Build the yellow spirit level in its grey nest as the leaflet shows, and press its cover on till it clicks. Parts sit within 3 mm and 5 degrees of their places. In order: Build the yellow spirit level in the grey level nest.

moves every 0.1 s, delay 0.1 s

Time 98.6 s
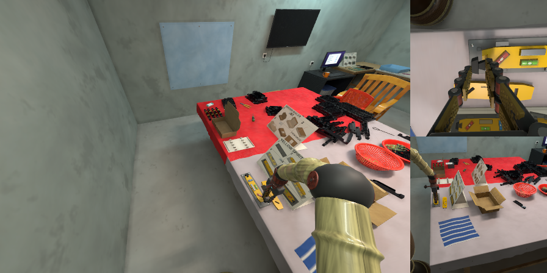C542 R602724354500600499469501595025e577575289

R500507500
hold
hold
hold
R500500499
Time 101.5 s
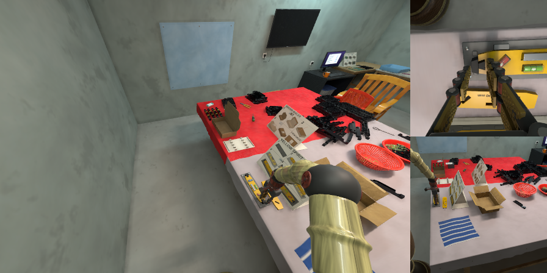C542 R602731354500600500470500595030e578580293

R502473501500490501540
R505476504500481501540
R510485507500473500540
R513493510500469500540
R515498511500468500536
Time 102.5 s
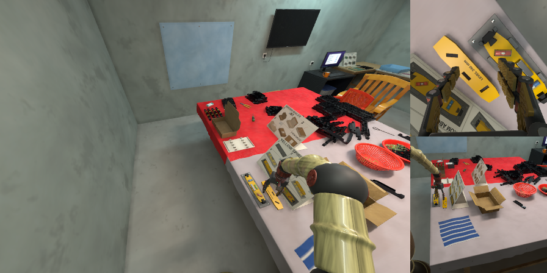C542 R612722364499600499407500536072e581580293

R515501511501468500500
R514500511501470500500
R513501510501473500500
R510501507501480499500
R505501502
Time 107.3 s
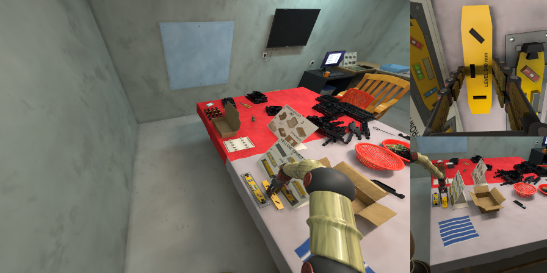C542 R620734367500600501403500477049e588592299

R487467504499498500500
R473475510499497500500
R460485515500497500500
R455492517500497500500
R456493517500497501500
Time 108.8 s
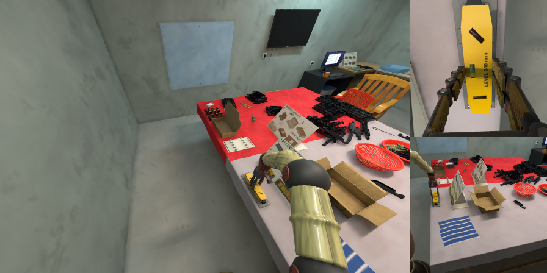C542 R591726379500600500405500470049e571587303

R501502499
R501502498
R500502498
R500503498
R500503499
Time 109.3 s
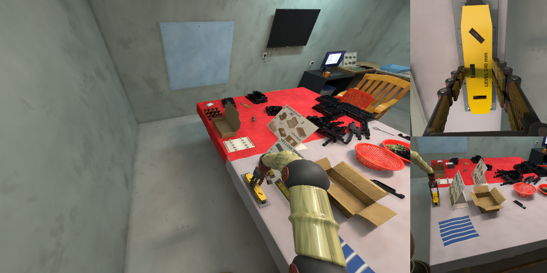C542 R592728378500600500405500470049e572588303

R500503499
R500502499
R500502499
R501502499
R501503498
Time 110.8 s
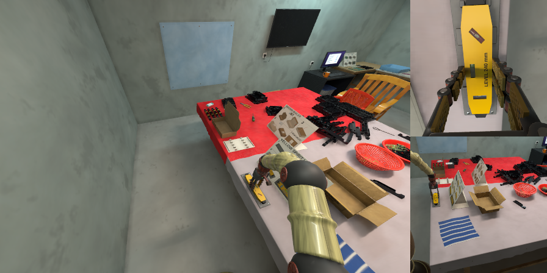C542 R592732379500600500405500470049e572590304

R500504499
R500506498
R500508498
R500510498
R500512498
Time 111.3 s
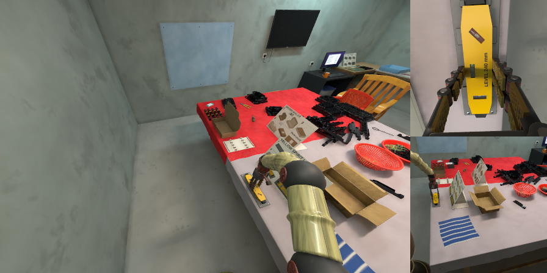C542 R592732380500600500405500470049e572591306

R500514498
R500499500
R500499499
hold
hold
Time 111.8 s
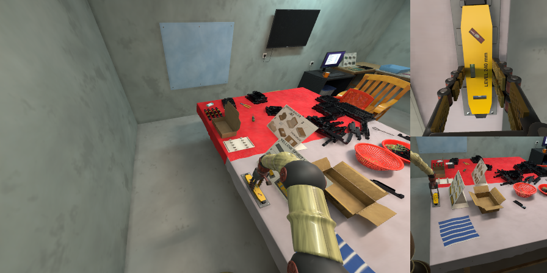C542 R592732379500600500405500470049e572591305

hold
hold
R500498498
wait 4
R500498499500500500511
hold
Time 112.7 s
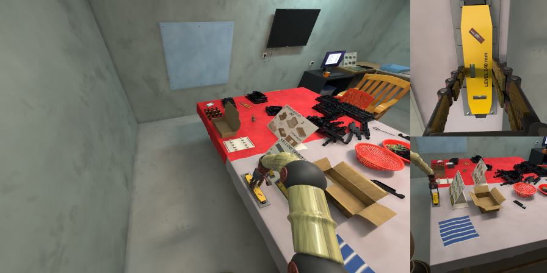C542 R592732378500600500405500470049e572590304

hold
hold
hold
hold
R500494498
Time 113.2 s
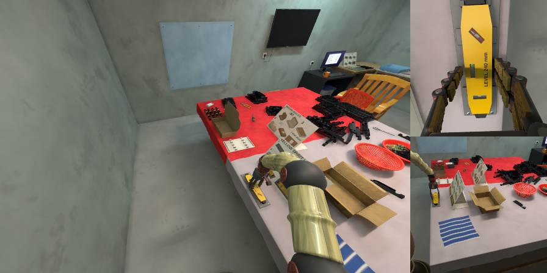C542 R592732379500600500405500470060e572590304

R500487498501500500500
R500477498
R500468497
R498463492
R496461484
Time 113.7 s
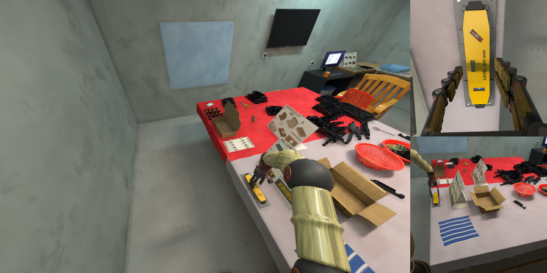C542 R591722378500600501405500470060e571585301

R495464478
R495468478
R495475481
R496481485
R497489489
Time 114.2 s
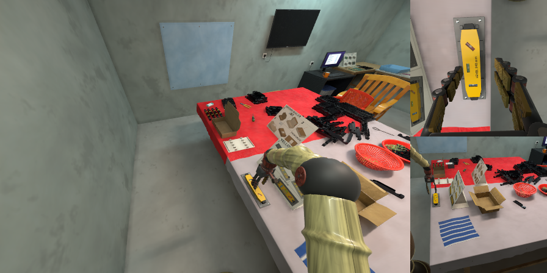C542 R589706369500600501405501470060e568570291

R499494494
hold
hold
hold
hold
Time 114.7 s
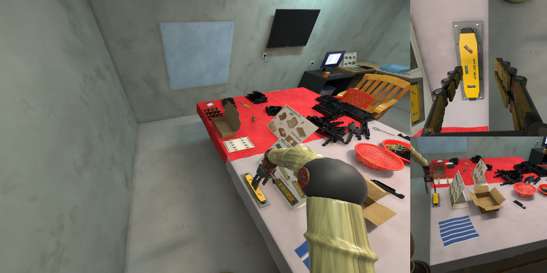C542 R588705367500600500405500470060e568568288

hold
hold
hold
hold
hold
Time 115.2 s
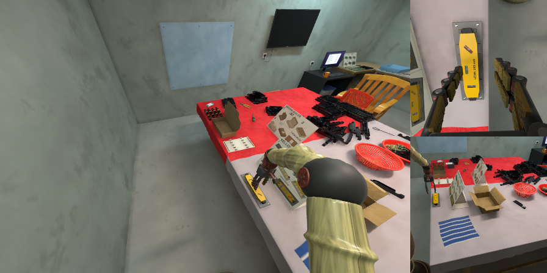C542 R588705367500600500405500470060e568568288

hold
hold
hold
hold
hold
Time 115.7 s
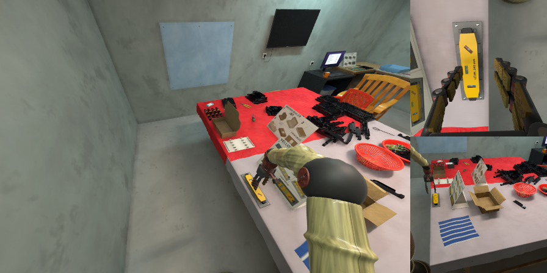C542 R588705367500600500405500470060e568568288

done
